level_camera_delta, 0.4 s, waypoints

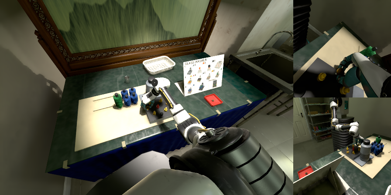R 11 657 464, -1 100 1, -95 0 -32, 19, tips 15 29 124, 24 63 125, 6 63 125, -10 43 56, -22 42 51. Base. Head -32 49. Camera 745, 0 76 65, 100 0 0

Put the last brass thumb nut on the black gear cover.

R500510500501500500485t501516495i499493498m500490496r500499500l500500500 B500500500 E501500
